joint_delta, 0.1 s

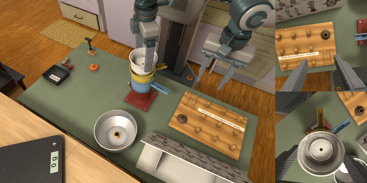R joints 122 7 -109 94 -58 75 122, 541 60 262, 0 0 -100, 70 71 0, 105. L joints 121 56 -108 117 108 -90 59, 511 311 246, 0 0 -100, 1 -100 0, 63. Torso joints 531. Base. Camera 970 275 716, -51 -28 -82, -50 87 2

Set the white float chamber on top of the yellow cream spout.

R493499495504493492503494 B500500500
